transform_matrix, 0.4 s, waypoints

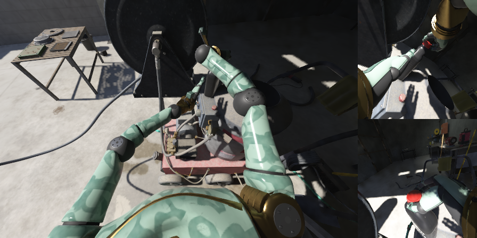R 613 -330 1062, 81 -22 -54, -26 -97 1, 32, tips 13 18 104, 19 63 105, 4 64 105. L 473 -259 988, -13 -99 -6, -99 13 8, 25, tips 47 -87 62, 22 -121 81, 3 -129 86. Head -14 54. Camera 124 -20 1341, 56 -14 -81, -25 -97 0
right matrix: 0.523 -0.256 0.813 0.613 -0.134 -0.967 -0.219 -0.330 0.842 0.005 -0.540 1.062; gripper: 0.032; thumb: 0.013 0.018 0.104; index: 0.019 0.063 0.105; middle: 0.004 0.064 0.105
left matrix: 0.071 -0.989 -0.132 0.473 -0.073 0.127 -0.989 -0.259 0.995 0.080 -0.063 0.988; gripper: 0.025; thumb: 0.047 -0.087 0.062; index: 0.022 -0.121 0.081; middle: 0.003 -0.129 0.086
head: -0.249 0.950

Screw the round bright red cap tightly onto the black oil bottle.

right matrix: 0.532 -0.243 0.811 0.617 -0.138 -0.970 -0.200 -0.328 0.835 -0.005 -0.550 1.059; gripper: 0.036; thumb: 0.014 0.016 0.104; index: 0.018 0.065 0.105; middle: 0.005 0.066 0.105
left matrix: 0.072 -0.989 -0.133 0.476 -0.072 0.127 -0.989 -0.259 0.995 0.081 -0.062 0.987; thumb: 0.048 -0.087 0.063; index: 0.022 -0.122 0.081
